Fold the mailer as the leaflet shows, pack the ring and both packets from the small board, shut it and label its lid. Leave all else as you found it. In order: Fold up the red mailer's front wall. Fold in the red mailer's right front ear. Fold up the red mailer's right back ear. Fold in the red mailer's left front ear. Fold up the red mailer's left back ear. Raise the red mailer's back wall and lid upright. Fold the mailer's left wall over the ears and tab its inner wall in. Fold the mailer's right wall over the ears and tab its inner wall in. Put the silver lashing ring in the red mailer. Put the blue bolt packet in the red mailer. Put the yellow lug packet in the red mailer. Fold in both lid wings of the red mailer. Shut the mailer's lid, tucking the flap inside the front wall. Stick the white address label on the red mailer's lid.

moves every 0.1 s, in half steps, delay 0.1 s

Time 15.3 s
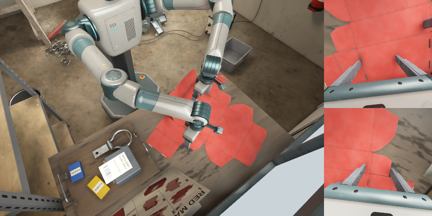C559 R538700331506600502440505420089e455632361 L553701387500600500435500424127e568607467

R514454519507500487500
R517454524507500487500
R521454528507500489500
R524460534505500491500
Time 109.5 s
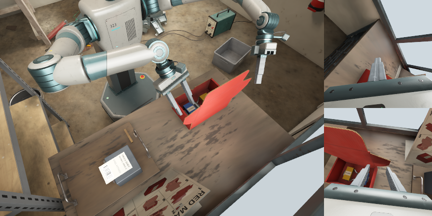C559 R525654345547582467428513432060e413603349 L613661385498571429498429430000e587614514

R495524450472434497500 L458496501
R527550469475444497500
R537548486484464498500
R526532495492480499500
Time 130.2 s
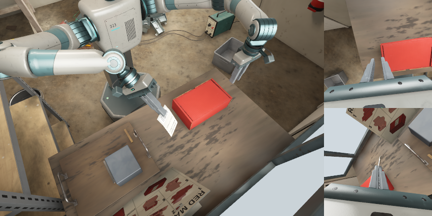C559 R505649339560572466431568524000e380591352 L587661390500600500416500446024e572607473

R629504615494550481500e719454550
R629514613494550481500e729468567
R627528609496548480500e732486583
R622544605496548480500e730512593
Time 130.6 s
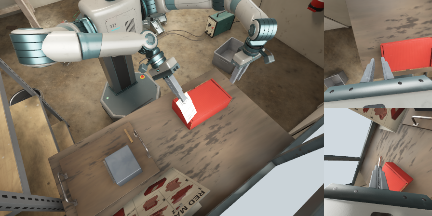C559 R526650356555565448446575538000e413583359 L587661390500600500416500446024e572607473

R618560600494548481500e723534604 L496498500
R584566585494538485500 L472502481
R539566566 L437510455
R499562548 L404516430e458506432
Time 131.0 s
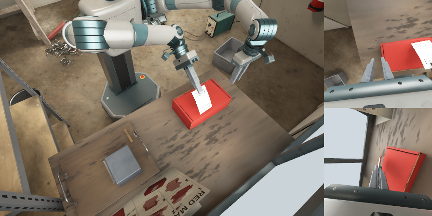C559 R545659372545559433465581547000e449586375 L587661390500600500416500445024e572607473

R478560537 L386520416e449506421
R475556531 L384528414e445510418
R481550528 L390540418e445520420
R486542522 L395560427
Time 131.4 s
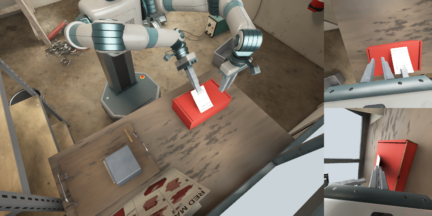C559 R545669379544557431469582548000e457591378 L571664378500600500416500446024e565607462

R490536515 L400574433
R493524509 L422566450
R496516504 L453540471
R496508502 L481524490
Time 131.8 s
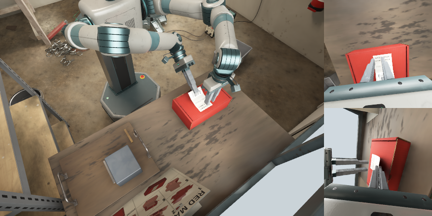C559 R543676382544557431469582548000e460594378 L555675367500600501416500445024e558613451

L494520501
L498524502
L498524502
L498516500
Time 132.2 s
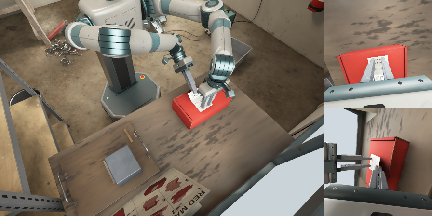C559 R543677382544557431469582548000e460595378 L553679365500600500416500445024e557615450

L498510502
hold
hold
R500496500500500500516
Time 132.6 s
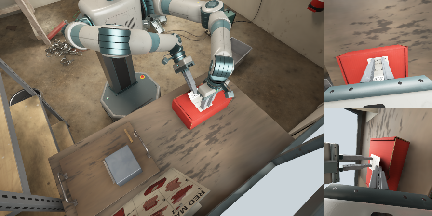C559 R543677382544557431469582548000e460595378 L553680365500600500416500445024e558616450

R498488500
R488472517
R472462539
R453484570e509476527
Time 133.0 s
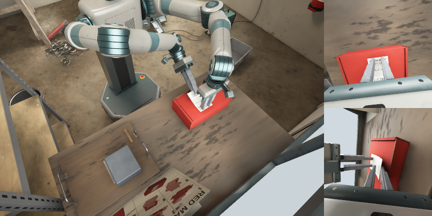C559 R543675382544557431469582548016e460595378 L553680365500600500416500445024e558616450

R443522583e530498533
R456572561e545536525
R481602526e549566511 L496510504
R500588498 L486510520
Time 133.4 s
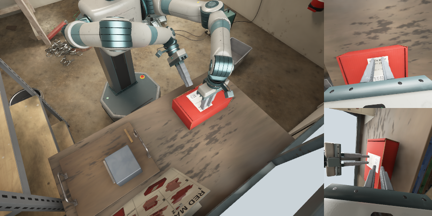C559 R535677394545557431469582548016e463593383 L553680365500600499416500445024e558616450

R505556489 L476512537e523496526
L464512552e530492537
R500508498 L458514561e530490539
L459514563e530496537
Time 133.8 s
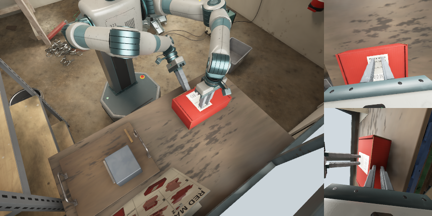C559 R535688393544557430469582547016e467600383 L551680368501600498416500445024e561614454

L459514563
L459514563
L459514563
L467514550
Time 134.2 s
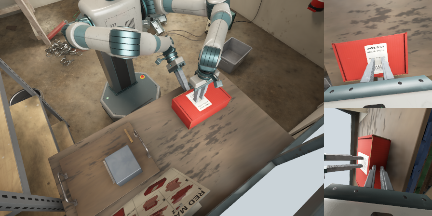C559 R535688393544557431469582547016e468601383 L545681377502600497416500446024e566612461

hold
hold
hold
hold
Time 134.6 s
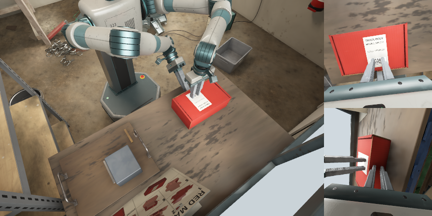C559 R535688394544557431469582548016e468601383 L542681382501600498416500446024e568611464

hold
R470472517506490515500 L501466508
R437444533511478531521 L512422515504500502510e493464511
R408412520515470543500 L541392530e502450532
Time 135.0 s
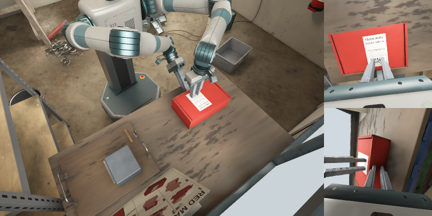C559 R535688394544558431467582548016e467600382 L542681383501600499416500446024e568611464

R395396494515466545540 L570390549500500500520e516454553
R393392461515466547526 L598416564e532472569
R395392445515464547534 L616438570500500500519e538486574
R399392439515464549500 L625450573e538494574
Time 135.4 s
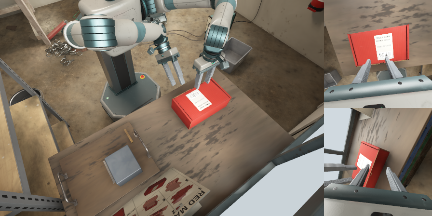C559 R520674394539573443442567546063e447585374 L551665389500600499416500446053e570604472

R401396441515466545500 L625454575502500500519e532494573
R427422460512474533500 L625454577
R457456479 L619456573
L587470555
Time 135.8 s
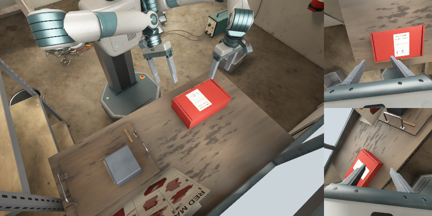C559 R505658385529585456420547537090e420576366 L571657400500600500416500446091e576602485

L550484533
hold
R496498498
hold
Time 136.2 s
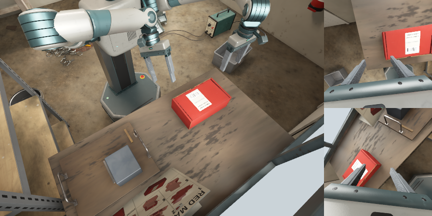C559 R503656384527587458417543535090e417576365 L583654407500600500416500446091e578603490

hold
L498498500
hold
R496500498
hold
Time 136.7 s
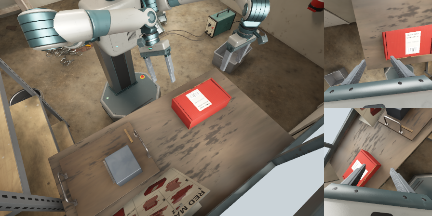C559 R503656384527587458417543536090e417576365 L583653407500600500416500446091e578602490

R496500498
hold
hold
hold
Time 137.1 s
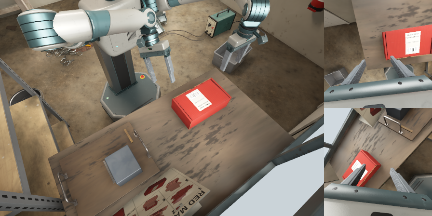C559 R503656383527587458417543536090e416576365 L583653407500600500416500446091e578602490

hold
hold
hold
hold
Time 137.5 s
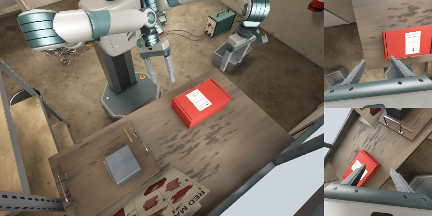C559 R503656383527587458417543536090e416576365 L583653407500600500416500446091e578602490

hold
hold
hold
hold
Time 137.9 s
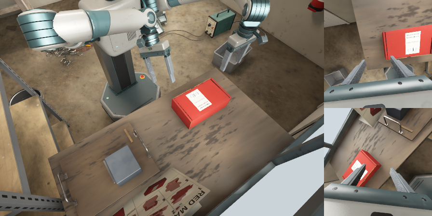C559 R503656383527587458417543536090e416576365 L583653407500600500416500446091e578602490

done
